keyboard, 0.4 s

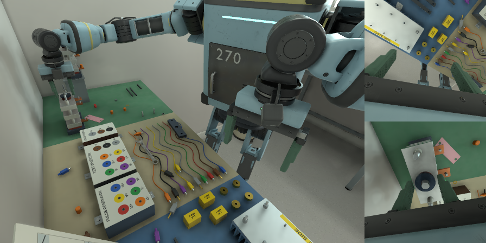R -474 366 714, 0 100 0, 86 0 51, 48. L 160 261 287, 0 100 0, -78 0 62, 110. Base. Camera 529, 2 56 83, 100 -4 0

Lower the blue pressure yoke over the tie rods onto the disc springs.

R> d8 r26 s4 q6 z3
